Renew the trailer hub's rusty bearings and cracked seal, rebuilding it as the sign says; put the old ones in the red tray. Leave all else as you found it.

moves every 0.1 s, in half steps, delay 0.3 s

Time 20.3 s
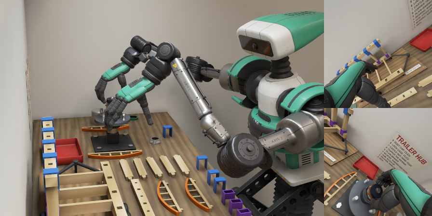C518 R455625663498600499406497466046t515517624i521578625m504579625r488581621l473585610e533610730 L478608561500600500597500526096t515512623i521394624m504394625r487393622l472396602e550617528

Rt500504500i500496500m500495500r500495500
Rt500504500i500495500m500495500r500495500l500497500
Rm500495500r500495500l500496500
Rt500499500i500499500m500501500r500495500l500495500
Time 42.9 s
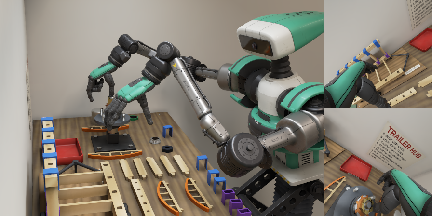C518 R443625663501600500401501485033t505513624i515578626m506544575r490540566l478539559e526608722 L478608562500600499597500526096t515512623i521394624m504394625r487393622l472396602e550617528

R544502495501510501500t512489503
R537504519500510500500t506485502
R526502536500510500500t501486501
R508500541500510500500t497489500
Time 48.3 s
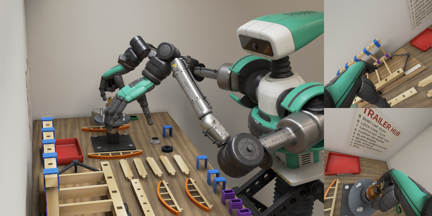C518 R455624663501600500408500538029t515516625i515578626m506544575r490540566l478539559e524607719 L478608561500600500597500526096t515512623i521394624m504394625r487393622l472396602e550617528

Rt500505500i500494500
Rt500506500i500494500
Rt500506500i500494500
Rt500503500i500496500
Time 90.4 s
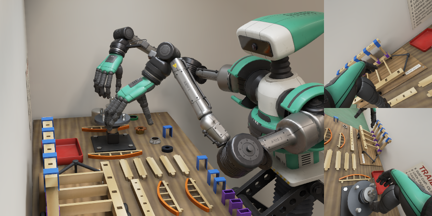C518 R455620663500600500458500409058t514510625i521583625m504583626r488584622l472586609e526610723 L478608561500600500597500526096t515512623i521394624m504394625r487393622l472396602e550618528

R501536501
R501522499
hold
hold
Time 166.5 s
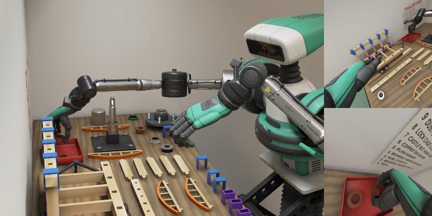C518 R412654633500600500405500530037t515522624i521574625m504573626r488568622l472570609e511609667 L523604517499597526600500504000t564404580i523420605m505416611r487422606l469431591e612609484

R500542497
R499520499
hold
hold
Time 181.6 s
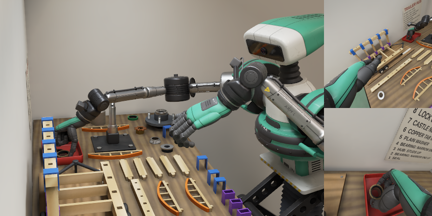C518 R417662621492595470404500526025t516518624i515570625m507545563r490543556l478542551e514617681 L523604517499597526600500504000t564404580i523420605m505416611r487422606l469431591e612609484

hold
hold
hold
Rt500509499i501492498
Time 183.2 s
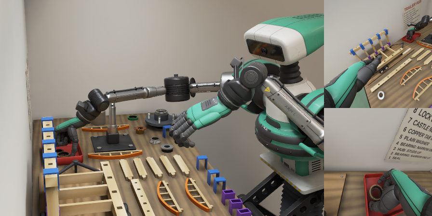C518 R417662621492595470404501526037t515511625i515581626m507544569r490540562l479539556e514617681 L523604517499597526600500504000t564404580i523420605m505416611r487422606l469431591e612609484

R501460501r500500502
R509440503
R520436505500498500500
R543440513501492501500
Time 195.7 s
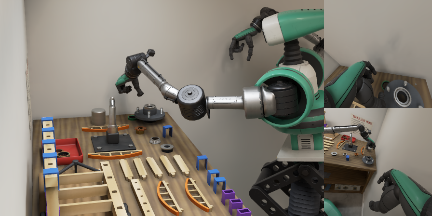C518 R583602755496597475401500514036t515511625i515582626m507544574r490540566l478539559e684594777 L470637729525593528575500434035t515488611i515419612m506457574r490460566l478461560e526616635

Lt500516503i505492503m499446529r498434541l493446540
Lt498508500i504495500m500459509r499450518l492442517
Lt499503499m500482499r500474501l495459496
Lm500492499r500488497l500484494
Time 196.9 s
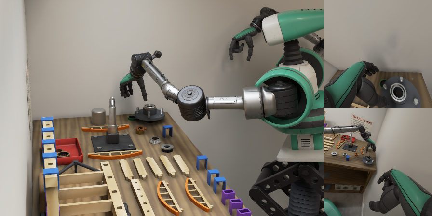C518 R583602755496597475401500514036t515511625i515582626m507544574r490540566l478539559e684594777 L475638730519596519568501427077t515499624i521408625m504406625r488406622l472407608e526617634

L543506507484524520500t499512500i500497499m499500500r500502500l500503501
L528504505490516513500t499513500i500495499m500498500r500500499l501502501
Lm500497500r500499500
Lr500499500l500499500
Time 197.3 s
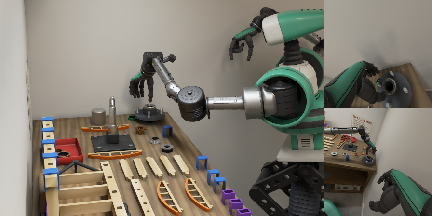C518 R583602755496597475401500514036t515511625i515582626m507544574r490540566l478539559e684594777 L484640731505600505554501416056t516484625i521414626m504411625r488409622l472408608e526617634

Li500499500l500498499
hold
hold
L500516500
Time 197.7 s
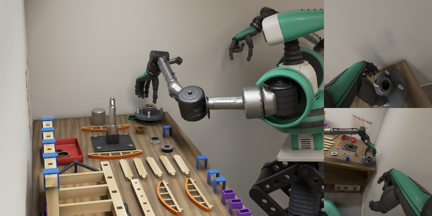C518 R583602755496597475401500514036t515511625i515582626m507544574r490540566l478539559e684594777 L487641732500600500548500412071t514496625i521410625m504410625r488409622l473409609e526617634

L500536500499500499500l499497499
L500550500
L500550500
L501548499e503518491
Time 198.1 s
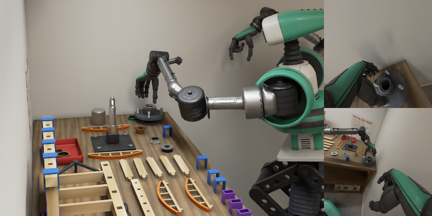C518 R583602755496597475401500514036t515511625i515582626m507544574r490540566l478539559e684594777 L487642732500600500548500412072t514496625i521409625m504410625r488409622l474411609e526617634

L501540499e501514493
L503524500e501508496
L501510501
L500500500
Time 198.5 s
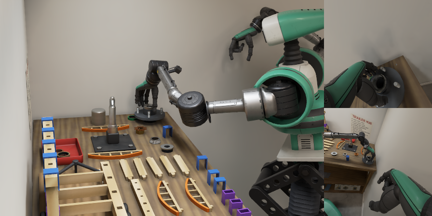C518 R583602755496597475401500514036t515511625i515582626m507544574r490540566l478539559e684594777 L487652732501600500548499412072t514496625i521409625m504410625r488409622l473410609e527622633

hold
hold
hold
hold
L499502499
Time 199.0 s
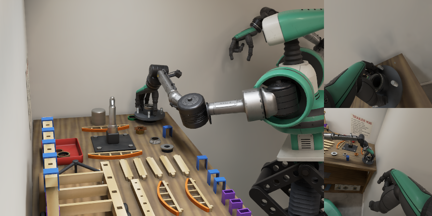C518 R583602755496597475401500514036t515511625i515582626m507544574r490540566l478539559e684594777 L487655732500600500548500412072t514496625i521409625m504410625r488409622l473410609e527623632

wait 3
Lt501497500i500505500m500505500r500505500l500504500
hold
Lt500497500i500505500m500505500r500505500l499503500
Lt500496500i500505500m500505500r500505500l499495499
Li500505500m500505500r500505500
Lt500496500i500505500m500505500r500505500
Lt500497500i500505500m500505500r500505500
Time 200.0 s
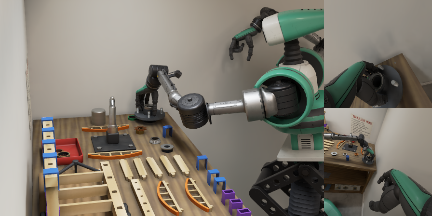C518 R583602755496597475401500514036t515511625i515582626m507544574r490540566l478539559e684594777 L487655732500600500548500412065t515494625i521414625m504413625r488414622l474415610e527623632

Lt500496500i500505500m500505500r500505500
Lt500496500i500505500m500505500r500505500
Lt500496500i500499500m500499500r500505500
Lt500496500i500499500r500505500
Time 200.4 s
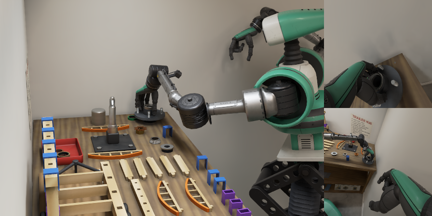C518 R583602755496597475401500514036t515511625i515582626m507544574r490540566l478539559e684594777 L487655731500600500548500412056t515490625i521419625m504418625r488420622l473411609e527623632

Lt501490499i500506500m500503500r500501500
Lt502469493i500518497m500511498l499500500
Lt505452481i499530492m500517496l500501500
L501494501t506448477i499532491m500517495
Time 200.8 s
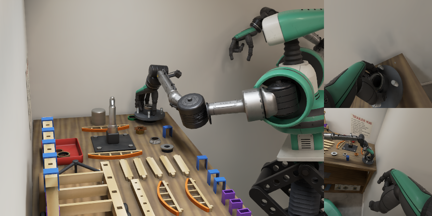C518 R583602755496597475401500514036t515511625i515582626m507544574r490540566l478539559e684594777 L487655731500600500548500412052t515486625i521420625m504419625r488426622l473411609e527623632

L501484501t506447476i499534490m501519495r500501500
L500474503i499535490r500503500l499499500
L500464503
L501460501
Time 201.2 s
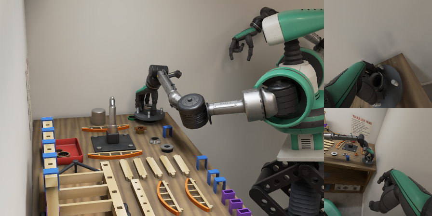C518 R583602754496597475401500514036t515511625i515582626m507544574r490540566l478539559e684594777 L487655731500600500548500412046t515482624i521421625m503422625r488426622l473413610e527623632

Lt506448475i499534490m501518495
L506466500
hold
L503478500
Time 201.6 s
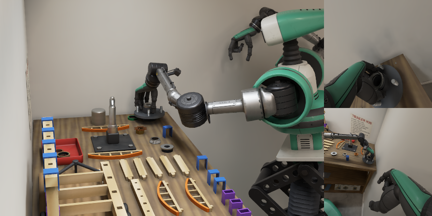C518 R583602755496597475401500514036t515511625i515582626m507544574r490540566l478539559e684594777 L487652732501600499548499412046t516482624i521420626m503421625r488428622l472412610e526621633

hold
hold
hold
hold
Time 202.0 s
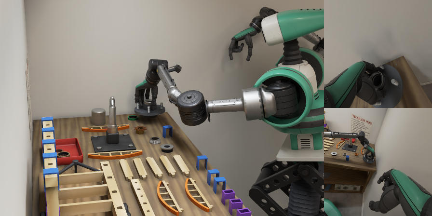C518 R583602755496597475401500514036t515511625i515582626m507544574r490540566l478539559e684594777 L487650732501600499548499412045t516481624i523420626m503422626r488429622l472412610e526620633

hold
L504484498
hold
L506482497
hold
L504486498
hold
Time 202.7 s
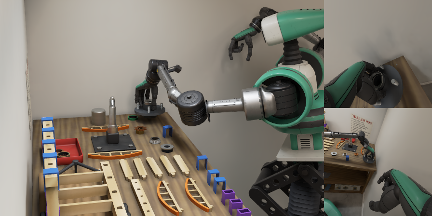C518 R583602755496597475401500514036t515511625i515582626m507544574r490540566l478539559e684594777 L487650732501600499548499412045t516481624i523420626m503422626r488429622l472412610e526620633

L504488498
L514486483501500501500
L526486461503500503500
L537488444504500504500
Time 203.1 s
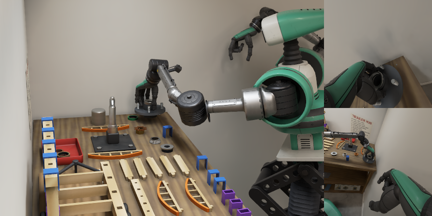C518 R583602755496597475401500514036t515511625i515582626m507544574r490540566l478539559e684594777 L487650732501600499548499412045t516481624i523420626m503422626r488429622l472412610e526620633

L541488437
L541486437503500503500
L541488440503500503500e502506428
L534496450e506506439
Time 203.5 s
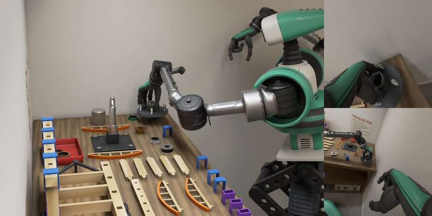C518 R583602755496597474401500514036t515511625i515582626m507544574r490540566l478539559e684594777 L491650726499600501548501412045t516481624i523420626m503422626r488429622l472412610e526623625

L526508464501502501500e506508456
L514516480e506510476
L507522493e505510489
L501512499e503506497
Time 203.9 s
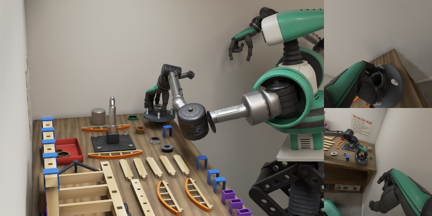C518 R583602755496597475401500514036t515511625i515582626m507544574r490540566l478539559e684594777 L499651714497600503548504412045t516481624i523420626m503422626r488429622l472412610e526625610

Le500502500
hold
L503500497
hold
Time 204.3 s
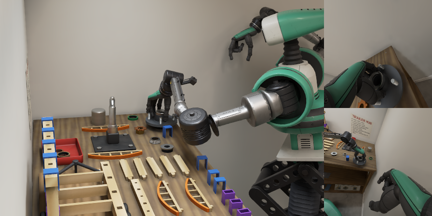C518 R583602755496597475401500514036t515511625i515582626m507544574r490540566l478539559e684593777 L500655712496600503547504412045t516481624i523420626m503422626r488429622l472412610e527627607

hold
Lt504456481i497531492m502516495
L503508494t501480495i499513498m501507498
Lt500501500i501500500m500500501l500499500
L503506494i501499500m500499500r500499500
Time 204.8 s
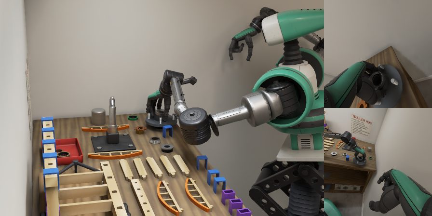C518 R583602755496597475401500514036t515511625i515582626m507544574r490540566l478539559e684594777 L500655712497600503547504412045t516480624i523419626m503421626r488429622l472412610e527628608

L503504497t500503500r500498500l500498499
L503504497t500503500i499500500m500499499r500497500l500498499
L503502497t500505500i499497500m500497500r500494500l500496499
L504496496t499514500i499491500m501491500r500488500l500489496
L503472497t499518499i498486499m501488499r500485500l499484492
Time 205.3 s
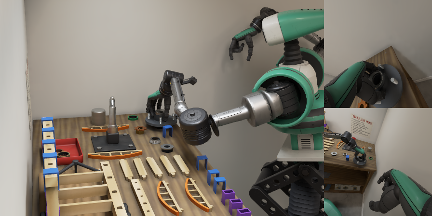C518 R583602755496597475401500514036t515511625i515582626m507544574r490540566l478539559e684594777 L500655712496600503547505412050t516482624i523416626m502418626r488428622l472411609e527628608

L500444497t499511500i499492499m501492499l499488494
L500432500t500502500i499499499m501498499l499495497e490466510
L500438500i500504500m501503500l500499500
L500460500i500505500m500504500l500501500
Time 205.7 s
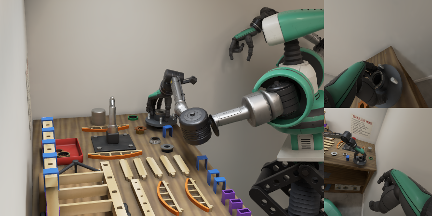C518 R583602755496597475401500514036t515511625i515582626m507544574r490540566l478539559e684594777 L500653712497600503547504412071t516494624i522407626m503410626r488416622l473403606e527627608

Lt500499500i500505500l500501501
Ll500502501
Ll500504502
hold
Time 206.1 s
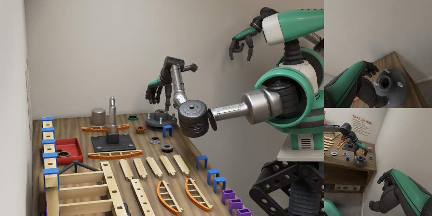C518 R583602755496597475401500514036t515511625i515582626m507544574r490540566l478539559e684594777 L500642712496600503547504412074t515497624i521406625m504409625r488410622l472400605e526622609

Ll500504502
Ll500503501
L499502501l500504502
hold
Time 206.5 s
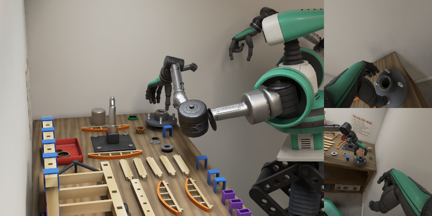C518 R583602755496597475401500514036t515511625i515582626m507544574r490540566l478539559e684594777 L500641712497600503547504412071t515496624i521411625m504411625r488410622l472404606e526622609

hold
hold
hold
Lt500501501i499498501m500506499r500501500
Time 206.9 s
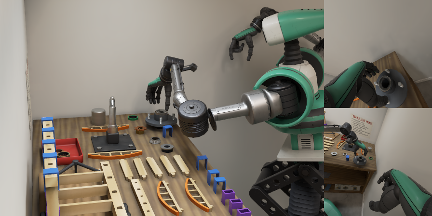C518 R583602755496597475401500514036t515511625i515582626m507544574r490540566l478539559e684594777 L500642712497600503547504412071t515496624i521411625m504411625r488410622l472408608e526622609

Lt499506501i497492501m501525490r500516496l501508502
Lt499512500i495487500m501539472r501541480l504531499
Lt500514498i495488498m502537458r502547456l507551478
Li498492498m500519464r502530452l505543455
Li498496499r501509466l502519454
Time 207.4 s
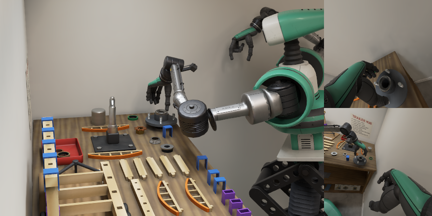C518 R583602755496597475401500514036t515511625i515582626m507544574r490540566l478539559e684594777 L500642712497600503547504412069t515500625i519405626m505428619r488420620l473414610e526622609

Li499499500m501501491l500501474
Lm501501495r500500496l500498491
L496500502500498500500t500492502i499502501
L480502512503490494500t500487501i499507501m500501499
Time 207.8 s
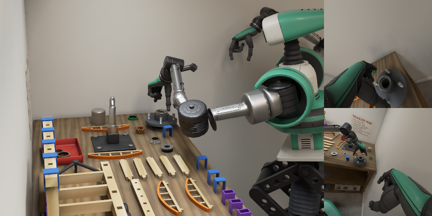C518 R583602755496597475401500514036t515511625i515582626m507544574r490540566l478539559e684594777 L500642712497600503547504412072t515512623i516395624m506455578r490460569l478462564e526622609

L461504526508482488500t500485500i499512501
L443506540512478484500t500488495i500513499
L433510544512478484500t500489489i500512492
L430512547511478486500t500496494i500511487
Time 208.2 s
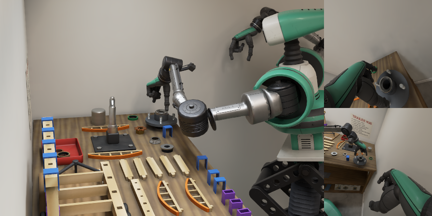C518 R583602754496597475401500514036t515511625i515582626m507544574r490540566l478539559e684594777 L499642713498600503549504413063t515505624i515398625m506456574r490460567l478461560e525622610

L430514547511476486500t500498495i500504492
L433522547514476486500t500498496i500501497
L436532544514476486500t500489495i501507501m500500498r500500498l501499498
L440548540511476486500t499498496i500502497m500500499r500500499l501500499
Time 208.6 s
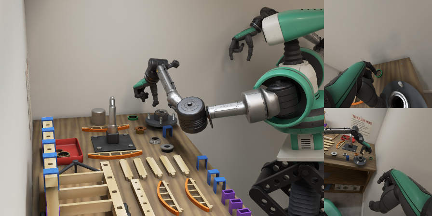C518 R583602755496597475401500514036t515511625i515582626m507544574r490540566l478539559e684594777 L485644723509599512564504423038t515490616i515418615m506457575r490460567l478461560e525622620

L447554535511476486500t500493499i501507498m500500499r500500499l500500499
L460552525512476487500t501488499i502513496m500500497r500500497l500500498
L472542518512478487500t500503500i500497499m500500501r500500501l500500501
L485524507508484491500
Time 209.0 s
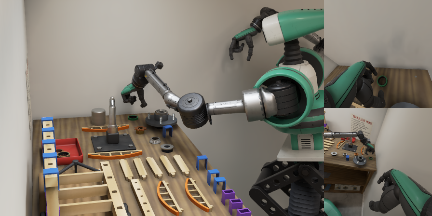C518 R583602755496597475401500514036t515511625i515582626m507544574r490540566l478539559e684594777 L473651731517596522575502434031t515485611i515422613m506457573r490460565l479461559e527623633

hold
L499500499
hold
hold
